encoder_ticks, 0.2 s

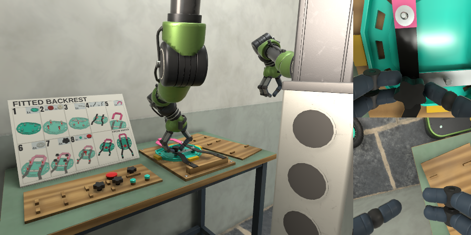R joints 30 -15 128 -37 -95 -120, 307 -426 251, 0 0 -100, 15 99 0, 23, tips 0 -20 129, 12 20 131, -12 20 131. L joints -21 5 73 41 -72 91, 437 8 41, 0 1 -100, -16 -99 -1, 25, tips 0 21 129, 12 -20 130, -12 -21 130. Torso joints 825. Base. Camera -286 511 355, 81 -56 -19, -57 -82 0
2384,1880,3505,1625,968,678,23,0,-20,129,12,20,131,-12,20,131,1804,2101,2877,2513,1223,3088,25,0,21,129,12,-20,130,-12,-21,130,825,0,0,2048

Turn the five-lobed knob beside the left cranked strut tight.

2384,1880,3505,1625,968,678,23,0,-20,129,12,19,131,-12,19,131,1796,2186,2769,2453,983,2754,10,0,16,127,12,-16,129,-12,-15,128,825,0,0,2048
